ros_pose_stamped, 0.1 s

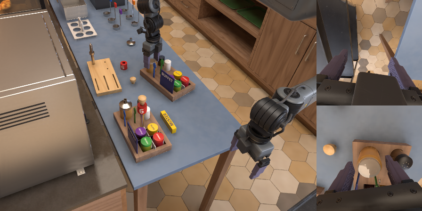R 290 -383 86, 0 0 -100, -84 -54 0, 69. L 255 298 179, 0 0 -100, 0 -100 0, 94. Base. Camera 698 591 851, -30 -64 -71, -92 38 5
right_pose: {position: {x: 0.2904, y: -0.3825, z: 0.0859}, orientation: {x: -0.877, y: 0.480, z: -0.002, w: 0.001}}
right_gripper: {position: 0.0693}
left_pose: {position: {x: 0.2545, y: 0.2984, z: 0.1789}, orientation: {x: -1.000, y: 0.000, z: 0.000, w: 0.000}}
left_gripper: {position: 0.0940}
base: {forward: 0.0000, left: 0.0000, turn_left: 0.000}

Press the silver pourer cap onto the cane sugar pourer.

right_pose: {position: {x: 0.2907, y: -0.3836, z: 0.1081}, orientation: {x: -0.877, y: 0.480, z: -0.001, w: 0.000}}
left_pose: {position: {x: 0.2546, y: 0.2982, z: 0.1789}, orientation: {x: -1.000, y: 0.000, z: 0.000, w: 0.000}}
base: {forward: 0.0000, left: 0.0001, turn_left: 0.000}
